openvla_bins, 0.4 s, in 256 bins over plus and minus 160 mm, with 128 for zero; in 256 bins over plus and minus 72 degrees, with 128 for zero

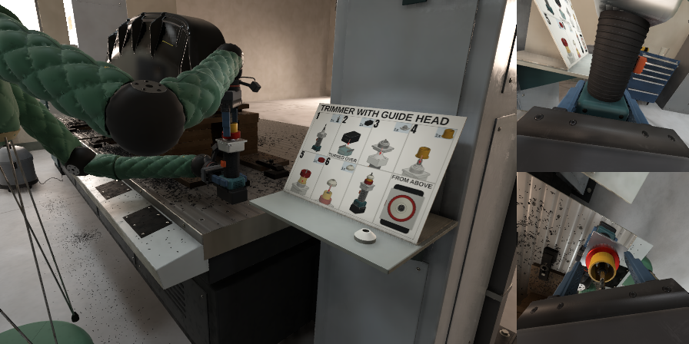R -86 -130 993, 0 95 30, -19 30 -94, 75. L -78 28 1032, 62 24 -75, -79 18 -59, 64. Base. Camera 461, 0 -95 -30

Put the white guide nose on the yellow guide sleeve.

137 84 103 128 128 126 159 128 128 128 128 128 128 125 128 128 128
